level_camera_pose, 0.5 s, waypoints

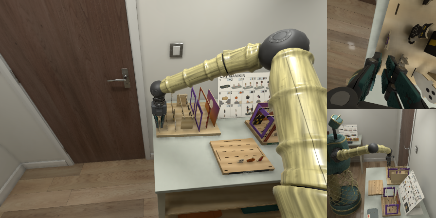R -24 598 631, 0 100 0, 100 0 5, 13. Base. Camera 674, 0 61 79, 100 0 0
R494650408500600500600500505013 B500500500

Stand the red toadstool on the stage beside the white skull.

R494657408500600499600500504013
